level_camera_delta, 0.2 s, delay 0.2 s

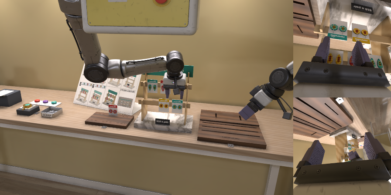R 399 353 875, -44 82 37, -64 0 -77, 94. L 131 348 1060, 8 93 35, -97 0 22, 53. Base. Camera 508, 0 32 95, 100 0 0

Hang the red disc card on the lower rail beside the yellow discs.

R499500500 L410500520499501501506
